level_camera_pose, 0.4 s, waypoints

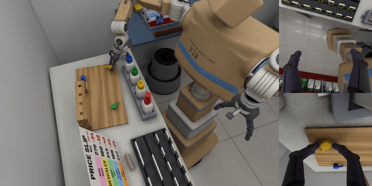R -189 992 892, -37 93 -5, 14 0 -99, 33, tips 0 -24 146, 0 25 146. L 342 670 329, 0 100 0, -57 0 82, 126, tips 0 75 146, 0 -74 147. Base. Camera 1876, 0 83 56, 100 0 0
R453748473463593495514500401033t500500500i500500500 L585668332500600500443500582126t500500500i500500500 B500500500

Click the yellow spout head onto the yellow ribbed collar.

R453748473463593495514500401011t500507500i500492499 L586668332
